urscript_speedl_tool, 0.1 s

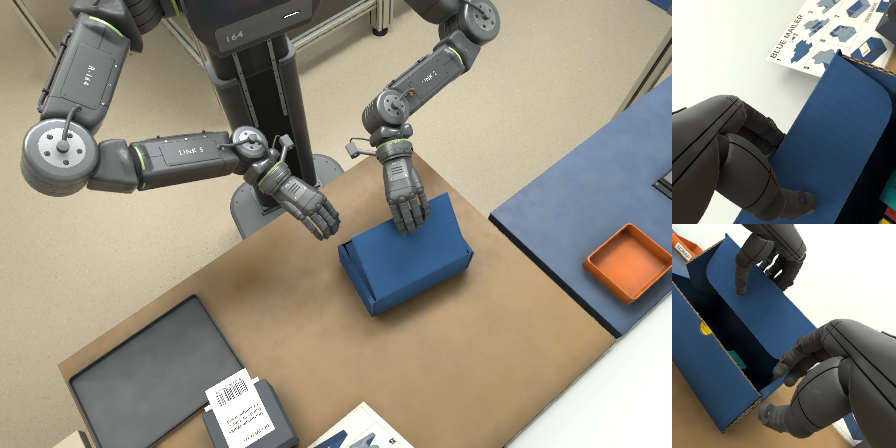R -69 823 445, 35 90 -26, 71 -44 -55, 26, tips 13 20 104, 18 58 105, 3 59 105, -11 59 102, -23 60 92. L 76 790 420, 26 82 -51, 4 52 85, 28, tips 13 -9 104, 18 -52 106, 3 -48 106, -10 -43 102, -24 -45 92. Base. Camera 938, -5 88 47, 100 6 0

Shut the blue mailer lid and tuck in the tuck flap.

speedl(in_tool([0.005, 0.004, 0.005, 0.00, 0.02, -0.07]), a=5) # right
rq_move(172) # right
set_thumb([0.000, 0.000, 0.000]) # right
set_index([0.000, 0.000, 0.000]) # right
set_middle([0.000, 0.000, 0.000]) # right
set_ring([0.000, 0.000, 0.000]) # right
set_little([0.000, 0.000, 0.000]) # right
speedl(in_tool([0.003, 0.015, -0.003, 0.05, 0.02, 0.06]), a=5) # left
rq_move(214) # left
set_thumb([0.000, 0.000, 0.000]) # left
set_index([0.000, 0.000, 0.000]) # left
set_middle([0.000, 0.000, 0.000]) # left
set_ring([0.000, 0.000, 0.000]) # left
set_little([0.000, 0.000, 0.000]) # left
set_base([0.000, 0.000, 0.00])
